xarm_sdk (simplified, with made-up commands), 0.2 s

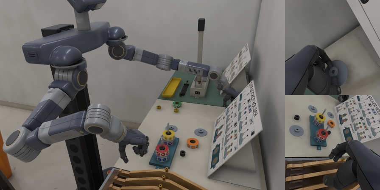R 381 -338 166, -1 0 -100, 55 83 -1, 44, tips 15 17 124, 24 76 125, 6 76 125, -10 41 66, -22 39 59. L 724 312 39, 0 0 -100, -100 -7 0, 13, tips 16 -24 106, 18 -59 107, 6 -45 65, -10 -42 58, -22 -41 53. Base. Camera 637 -874 697, -32 83 -45, 94 34 -5
right.set_servo_cartesian([381.4, -337.7, 166.4, -179.6, -0.1, 146.3])
right.set_gripper_position(386)
right.move_thumb(15.2, 17.3, 124.4)
right.move_index(23.8, 75.5, 125.2)
right.move_middle(6.1, 76.1, 125.2)
right.move_ring(-9.8, 40.5, 66.0)
right.move_little(-21.6, 38.8, 59.3)
left.set_servo_cartesian([724.5, 312.0, 38.9, -179.8, 0.2, -85.8])
left.set_gripper_position(115)
left.move_thumb(16.4, -23.5, 106.5)
left.move_index(18.3, -58.5, 107.5)
left.move_middle(6.2, -44.5, 65.0)
left.move_ring(-9.7, -41.6, 57.9)
left.move_little(-21.6, -41.1, 52.5)
base.move(0.0, 0.0, 0.0)

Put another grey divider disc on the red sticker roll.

right.set_servo_cartesian([381.7, -337.5, 166.0, -179.7, -0.1, 146.3])
right.move_thumb(15.1, 17.6, 124.3)
right.move_index(23.8, 76.1, 125.7)
right.move_middle(6.1, 75.9, 125.1)
right.move_ring(-9.8, 39.6, 66.3)
right.move_little(-21.1, 39.3, 59.0)
left.set_servo_cartesian([689.1, 293.3, 59.2, -180.0, 0.0, -84.5])
left.set_gripper_position(100)
left.move_thumb(16.2, -24.2, 105.7)
left.move_index(18.6, -55.8, 106.1)
left.move_middle(6.2, -43.9, 66.3)
left.move_ring(-9.8, -41.9, 58.6)
left.move_little(-21.4, -41.3, 53.3)
base.move(-0.2, 0.2, 0.0)
